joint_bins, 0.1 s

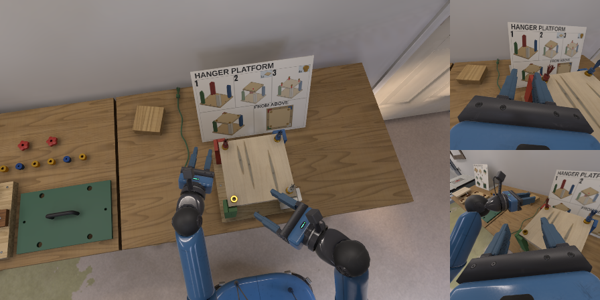R joints -19 3 143 23 -81 166, 477 13 1178, 67 64 -38, 69 -72 0, 64. L joints 1 10 111 22 -52 156, 674 164 1090, 91 -27 -31, -31 -95 -6, 33. Torso joints 717. Base. Camera 378 134 1940, 33 -4 -94, -15 -99 -1

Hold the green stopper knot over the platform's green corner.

128 128 128 128 128 128 173 130 139 108 123 125 132 90 128 128 128 128
